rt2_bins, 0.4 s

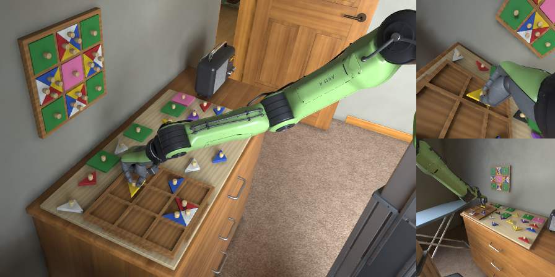R 483 -526 71, 1 -4 -100, 45 -89 4, 3, tips 15 33 125, 16 58 126, 7 43 72, -10 40 64. Base. Camera 793 136 802, -51 -61 -61, -82 57 11

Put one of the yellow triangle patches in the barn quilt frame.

0 129 127 124 128 128 130 255 128 128 128 128 128 128 128 128 128 128 128 128 128 128 128
